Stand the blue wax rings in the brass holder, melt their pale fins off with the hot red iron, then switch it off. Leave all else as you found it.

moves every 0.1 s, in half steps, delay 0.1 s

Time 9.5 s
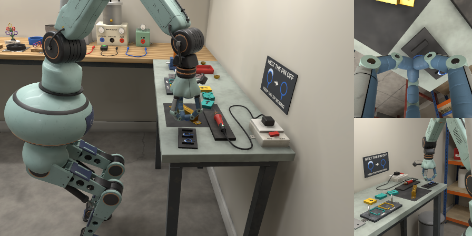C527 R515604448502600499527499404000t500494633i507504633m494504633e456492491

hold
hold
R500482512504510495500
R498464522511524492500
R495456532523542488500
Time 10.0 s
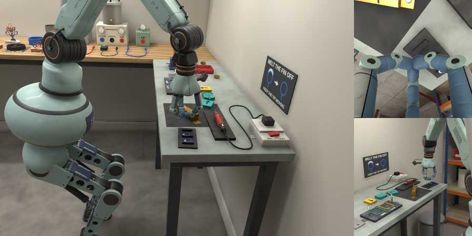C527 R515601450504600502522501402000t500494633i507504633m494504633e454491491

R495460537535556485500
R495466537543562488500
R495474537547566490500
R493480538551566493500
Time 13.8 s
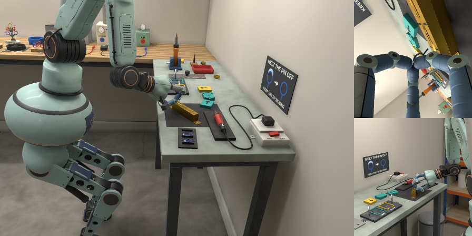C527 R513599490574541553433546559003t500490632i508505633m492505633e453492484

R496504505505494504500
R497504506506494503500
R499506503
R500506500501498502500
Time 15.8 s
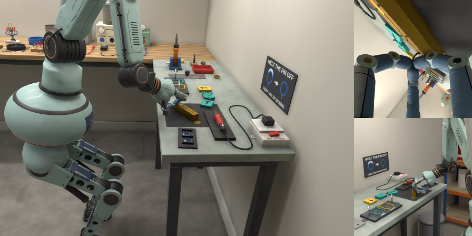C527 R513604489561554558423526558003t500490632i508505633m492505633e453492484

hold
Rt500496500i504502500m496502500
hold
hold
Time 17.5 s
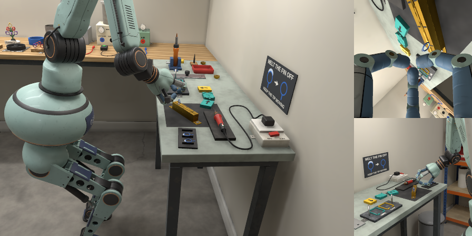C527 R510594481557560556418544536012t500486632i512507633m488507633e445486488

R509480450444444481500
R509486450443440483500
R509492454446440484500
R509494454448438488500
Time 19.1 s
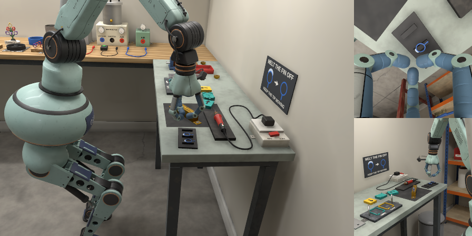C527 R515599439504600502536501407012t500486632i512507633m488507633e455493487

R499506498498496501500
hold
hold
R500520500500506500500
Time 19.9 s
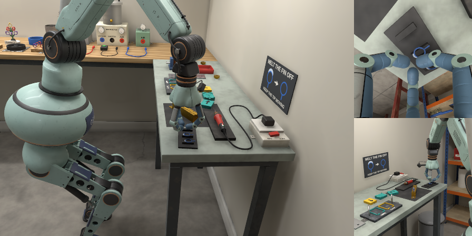C527 R515608438501600500537499407012t500486632i512507633m488507633e459497484

R500520500
hold
hold
hold
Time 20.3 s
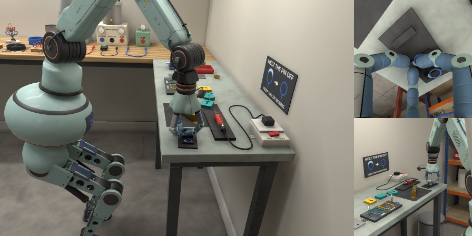C527 R515613438501600500535499406012t500486632i512507633m488507633e460498483

hold
Rt500505500i496497500m505497500
hold
Rt500505500i495497500
Rt500505500i495498500m505497500
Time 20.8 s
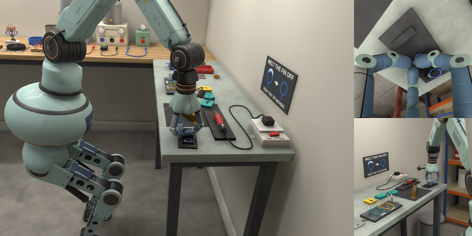C527 R515613438502600500535499406005t500490632i510505633m491505633e460498483

Rt500505500i495498500m504498500
Rt500502499i497498498m503498498
R500502500t500503497i495497496m505497496
Rt500504497i494497496m506496496
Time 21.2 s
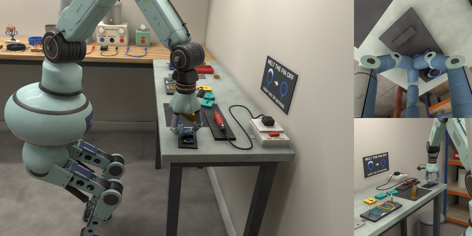C527 R515612438502600500535499406000t500493634i507504634m493504634e460498483

hold
hold
R500500500
R500498500
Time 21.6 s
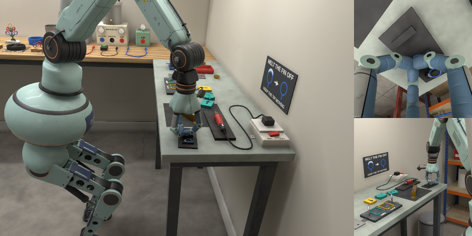C527 R515613438502600500535499406000t500493633i507503634m493504634e460498483

R500494500
R500486500
R500480500
R500474500
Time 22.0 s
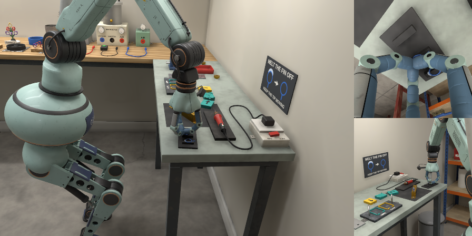C527 R515611438501600500535499406000t500493633i507503634m494504634e460498484

R500472500
R500470500
R500478500
R500490500
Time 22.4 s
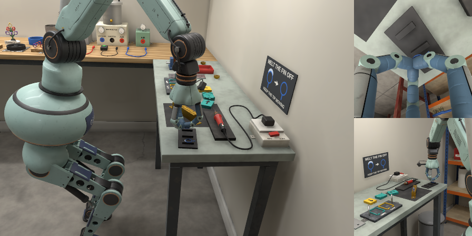C527 R515605438502600500535499406000t500493633i507503634m494504634e457495485

hold
hold
hold
R501482511504510495500
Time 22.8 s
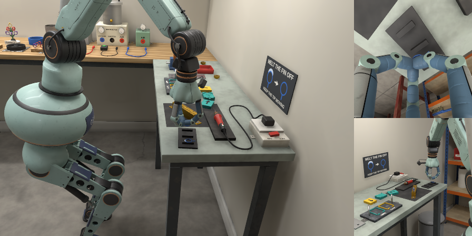C527 R515604438501600500535499406000t500493633i507503634m494504634e457495485

R502462524512524489500
R500456534522544486500
R500462541534560486500
R502470542542566486500
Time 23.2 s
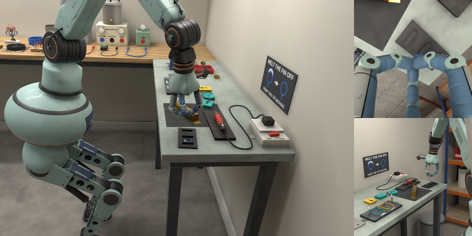C527 R515596444511599510512509401000t500493633i507503634m494504634e453491488

R502476542546568488500
R501482540550566491500
R501488538552564495500
R501492538554564498500
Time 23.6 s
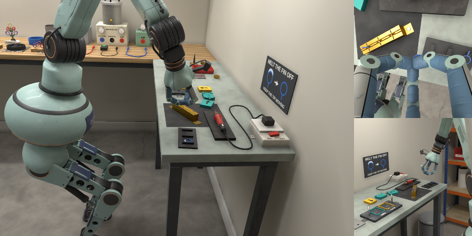C527 R516591454530589533465543416000t500493633i507503634m494504634e448488487

R501496538557562501500
R501498540558560502500
R501502540559558504500
R501506543560556506500
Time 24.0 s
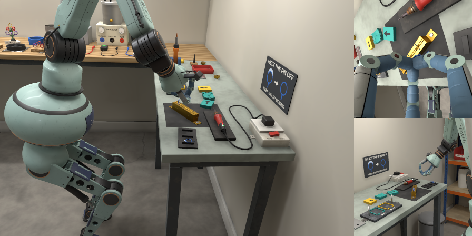C527 R518590464552569550434570473000t500493633i507503634m494504634e447488485

R501510543561554508500
R502514545562552509500
R502520545560548510500
R502524542552538512500
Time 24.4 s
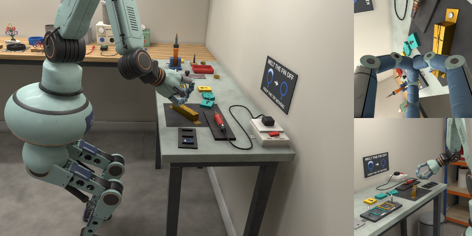C527 R518592473568551553430566527000t500493633i507503634m494504634e448489483

R501526536542530511500
R502530529531520511500
R503528521518508508500
R500516513509502504500
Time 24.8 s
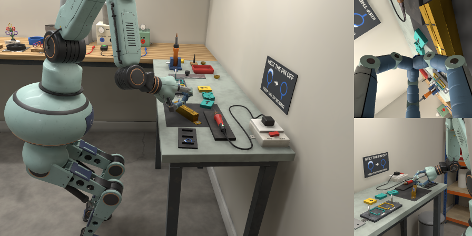C527 R519597480575541552433548557000t500493633i507503634m494504634e453493481

R499504503
hold
hold
Rt500503498i496498497m504497497
Rt500501499i499499499m502499499
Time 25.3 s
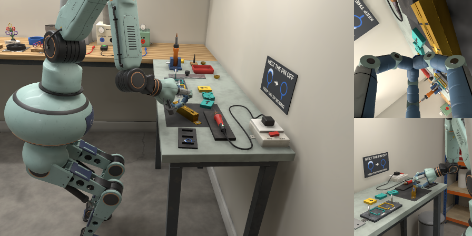C527 R519599481574541553433546559000t500493633i507503634m494504634e454495481

Rt500499500i501501500m499501500
Rt500497500i503502500m497502500
hold
Rm498500499
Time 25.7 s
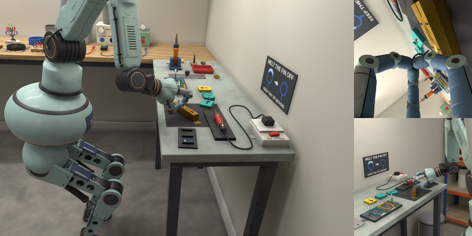C527 R519599481574541553433546559002t500491633i508504634m492505634e454494481

Ri500500499m500500499
R500502500t500500499
hold
R499502498
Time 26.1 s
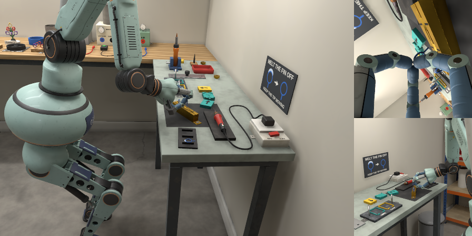C527 R519599481574541553433546559004t500490633i509505633m491505633e454495480

hold
R500500500
hold
R500500500500498500500
R498500501500488500500
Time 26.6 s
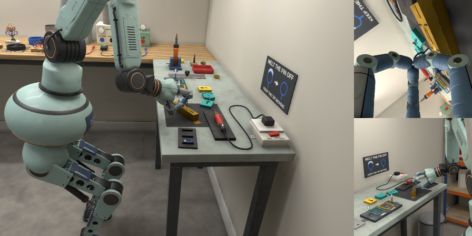C527 R519599481574541553433546559004t500490632i509505633m491505633e454495480

R496502502500478500500
R496502505500474500500
R495504503500474500500
R495502503500472500500
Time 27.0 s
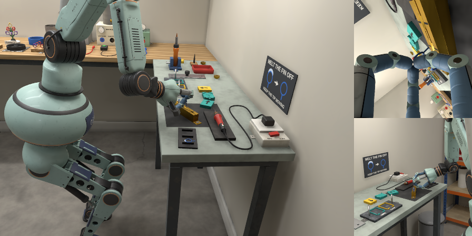C527 R518599482565541564425546547004t500490632i509505633m491505633e456497478

R495502503500474500500
R497504504500484500500
R501506502
R501508502
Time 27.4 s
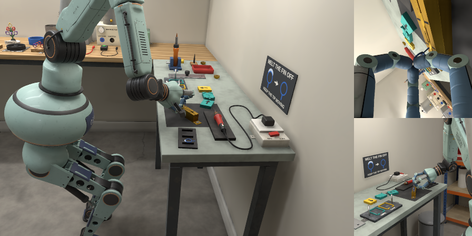C527 R517600483555541573418546535004t500490632i509505633m491505633e458500475

R500508500
R499508498
R498506496503500501500
R503506496510500506500
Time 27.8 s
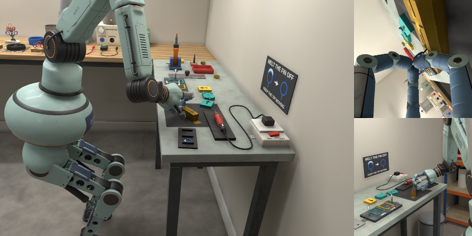C527 R517602483555541573418546536004t500490632i509505633m491505633e459501474

R508506493516500512500
R508504493512500518500
R506502494507500521500
R504502498499500519500
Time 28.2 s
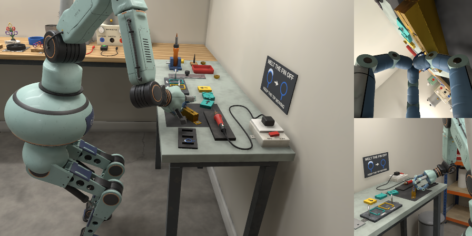C527 R518603482550539577414533539004t500490632i508504632m491505633e461504472

R502504499494500515500
R502504499492502511500
R502504499491502509500
hold
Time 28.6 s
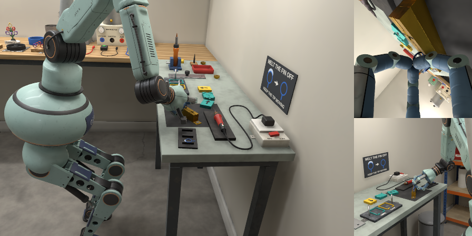C527 R518604481546548575411525539004t500490632i508504632m491505633e460503474

hold
hold
hold
Ri500501501
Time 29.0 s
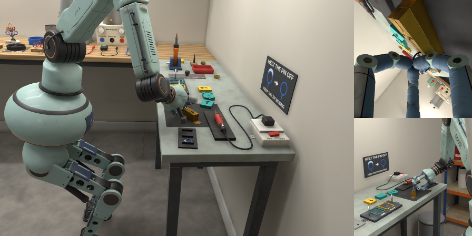C527 R518604481546549574411525538004t500490632i508504632m491505633e460502475

hold
Rt500496501i505503501m497502500
Rt500496500i506503500
Ri506503500
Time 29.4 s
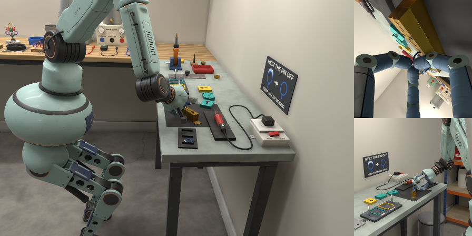C527 R518604481546549574411525538007t500488633i509506632m490506633e460502475

Ri505502501
R500500500
R497500499
R494498497
R490494494
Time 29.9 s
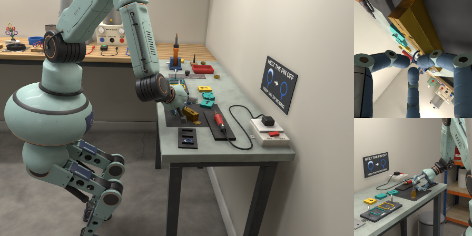C527 R518604481546549574411525538013t500486632i513508632m488507633e460502475

R488488491i499499500
R488480491i498499500
R490470490497496499500
R496462480483488489500
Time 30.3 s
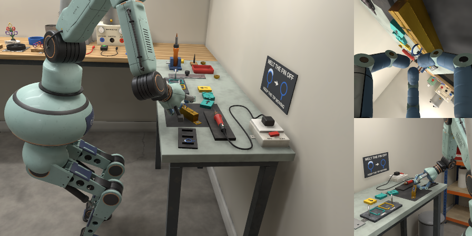C527 R515601479546549574411525539013t500486632i514508633m488507633e458500475

R501458468465476478500
R501462456452464471500
R503466446443456467500
R503474443440450469500
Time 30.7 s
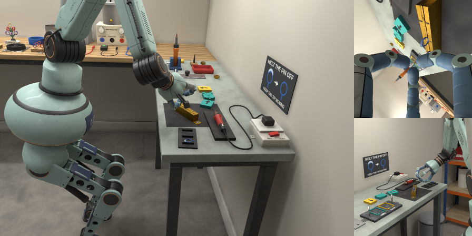C527 R515593472541560569411544514012t500486632i513507633m488507633e452494479

R504482445440444474500
R506488444441440475500
R504492445443436479500
R503498446445434482500
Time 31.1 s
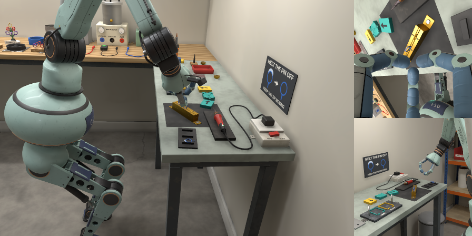C527 R515589459531580552429555457012t500486632i513507633m488507633e449491483

R504502445447432486500
R504508445451430490500
R503512443453428494500
R504518441456428499500
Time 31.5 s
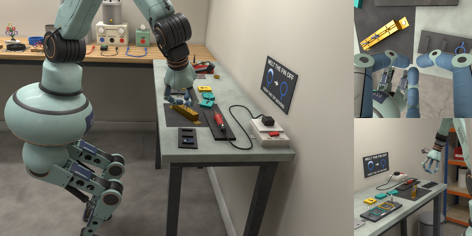C527 R515590447519594530470534411012t500486632i513507633m488507633e451491484

R503524443460430501500
R503532451468438504500
R504536457474448507500
R502534467481462508500
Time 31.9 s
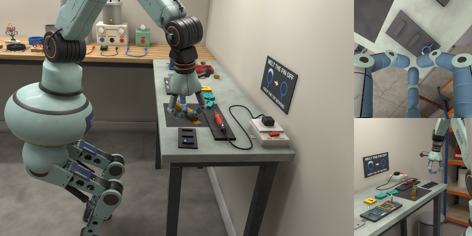C527 R515595434508599508521506402012t500486632i513507633m488507633e454494483

R501530477488474507500
R500518488496486505500
hold
hold
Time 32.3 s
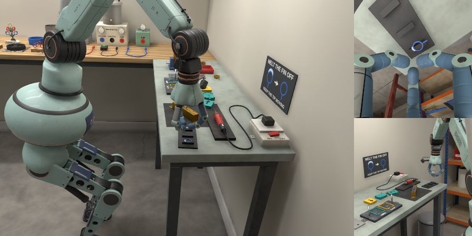C527 R515602428502600500542499409012t500486632i513507633m488507633e458498480

R499502503
R499514503499506498500
R500528504499512498500
R500534504500516500500
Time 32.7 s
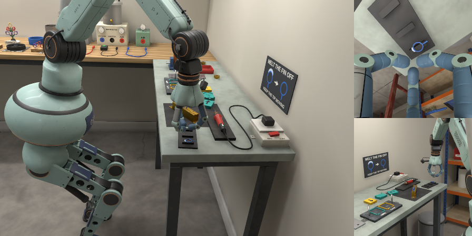C527 R515603428502600500540499408012t500486632i513507633m488507633e458498480

R499534503500516500500
R498530501500510500500
R500524500500504500500
R500518500
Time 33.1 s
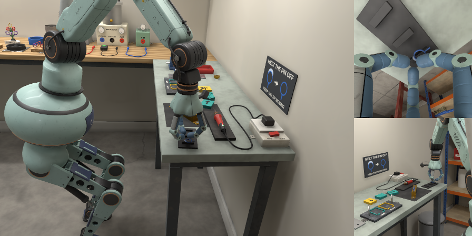C527 R515610429502600499530499405012t500486632i513507633m488507633e460500479

R500512500
hold
hold
Rm499500500
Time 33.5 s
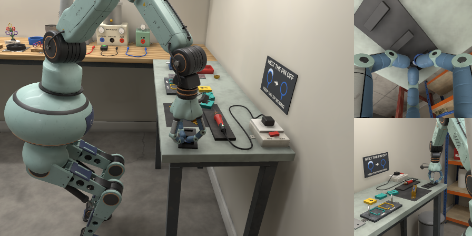C527 R515613429502600500530499405012t500486632i513507633m489507633e461501478

R500502500t500505500i495497500m504497500
hold
hold
R501500502t500504500i495497500m504498500
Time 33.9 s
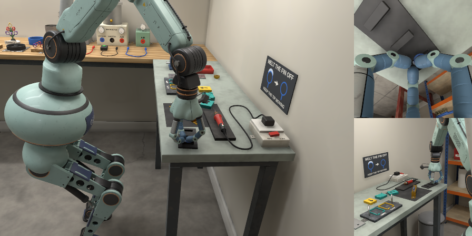C527 R515613429502600499530499405005t500490632i509505633m491505633e461502478

Rt500504500i495497500m504498500
Rt500505500m504498500
Rt500501499i497499498m503498498
Rt500502497i496498496m504498496
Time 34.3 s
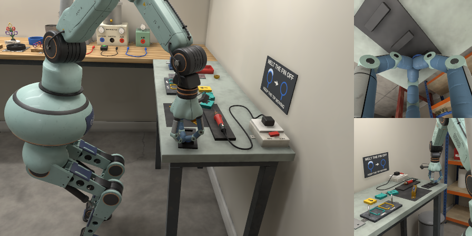C527 R516612429502600499530499405000t500492634i506504634m493504634e461501479

R500498500
R498490501t500505497i494497496m506497496
R500484500
R500478500
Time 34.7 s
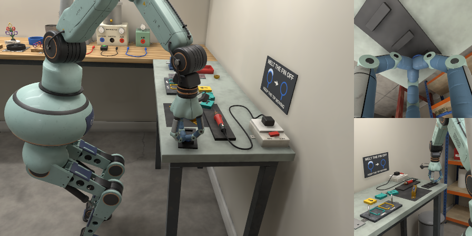C527 R515612429502600500530499405000t500492632i506503633m493504633e461501479

R500472500t500504498
R500470500
R500472500
R500484500
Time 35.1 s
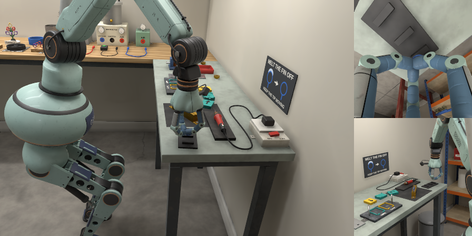C527 R515606429502600499530499405000t500493633i506503633m493504633e459499480

hold
hold
R501482511504510495500
R504462525510524490500
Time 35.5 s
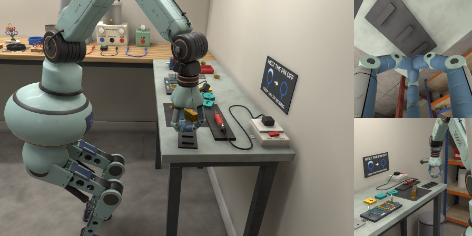C527 R515604429502600500530499405000t500493633i506503633m493504633e459498481

R506456536522542486500
R507462542532558483500
R507470542540564485500
R505476543545566487500
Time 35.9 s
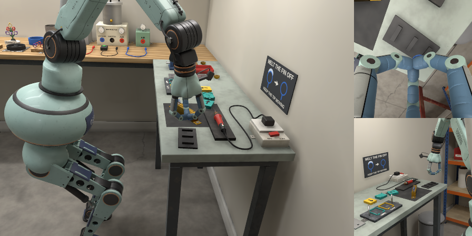C527 R517596436514598512501512401000t500493633i506503633m493504634e453493483

R507484542549566489500
R507488542553566492500
R506492540554562495500
R504494541556560499500
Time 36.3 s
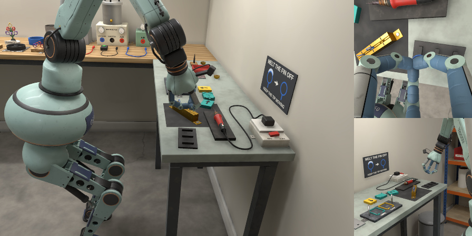C527 R519591447534588533457546422000t500493633i506503633m493504634e450491482

R506498540559558500500
R506502540560558501500
R505506543562556505500
R506510545563552507500
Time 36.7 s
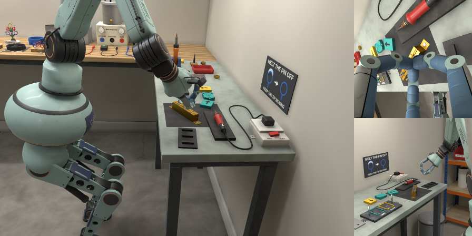C527 R521590456554569548432569475000t500493633i506503633m493504634e449491481

R507514546561548508500
R509518545558544510500
R507524542551538511500
R507528537544528510500
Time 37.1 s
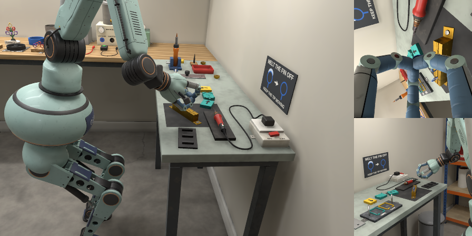C527 R524592466570549552430563534000t500493633i506503633m493504634e451493479

R505530529530518509500
R504528520519510506500
R501518511509504504500
hold
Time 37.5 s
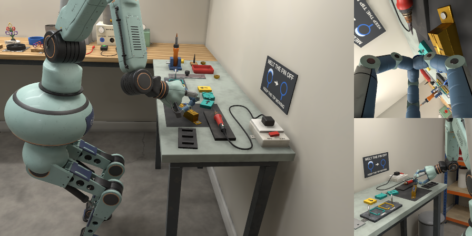C527 R525598473575541552434547558000t500493633i506503633m493504634e456497477

hold
hold
Rt500502498i497499498m503498498
Rt500501500i499500500m501500500
Rt500498500i502501500m498501500
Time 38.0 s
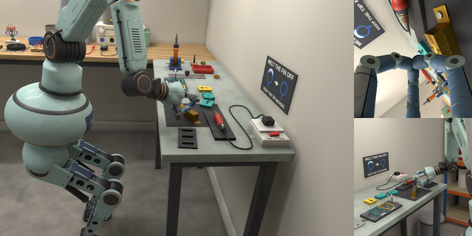C527 R525599473575541552434546559000t500493633i506503633m493504634e456498477

Rt500497500i503502500
hold
hold
Ri500500499m500500499
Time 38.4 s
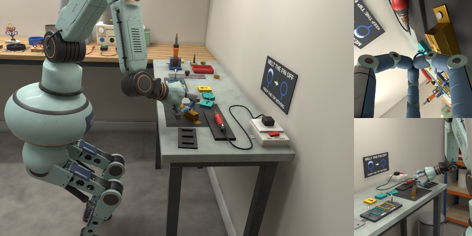C527 R525599473575541552434546559004t500490633i509505633m492505634e456497477

R499502503
hold
hold
hold
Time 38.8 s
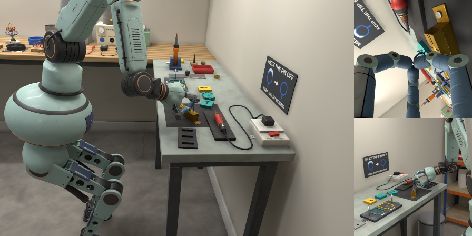C527 R525599474575541552434546559004t500490633i509505633m492505633e456498477

R498502501500488500500
R496502502500476500500
R496504500500474500500
R496502500500474500500
